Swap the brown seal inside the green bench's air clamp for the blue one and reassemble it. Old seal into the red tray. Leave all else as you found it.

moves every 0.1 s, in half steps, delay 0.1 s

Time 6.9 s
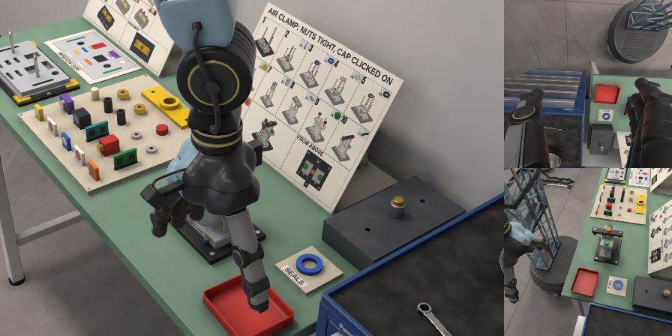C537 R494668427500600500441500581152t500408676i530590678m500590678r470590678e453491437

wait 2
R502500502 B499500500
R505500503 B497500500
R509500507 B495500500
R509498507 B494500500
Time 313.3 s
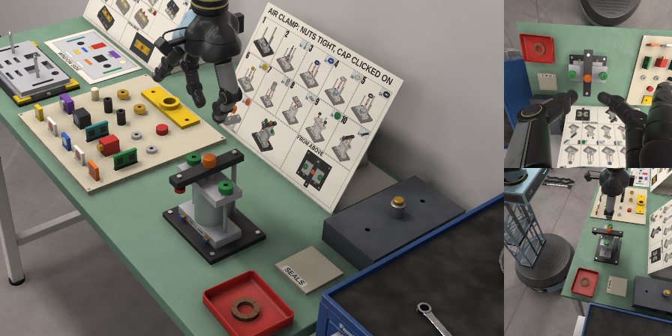C537 R488671525500600500441500581034t500470675i530619662m500528678r470625657e411549457

Ri500504496
hold
Ri500503497
hold
hold
hold
Ri500504496
hold
hold
hold
Ri500503498
done
